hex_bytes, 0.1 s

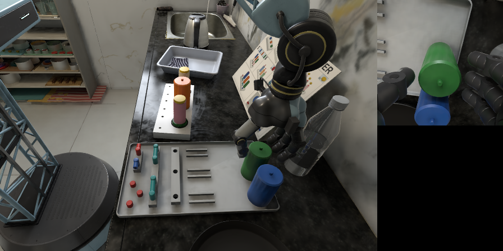R 200 403 342, 1 100 0, 99 -1 17, 71, tips 0 -48 176, 30 46 178, 0 46 178, -30 46 178. Base. Camera 516, 2 69 72, 100 -3 0

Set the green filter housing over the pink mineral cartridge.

80080080080080080094D80081D8008007DE8008007E18008007DE800800800800
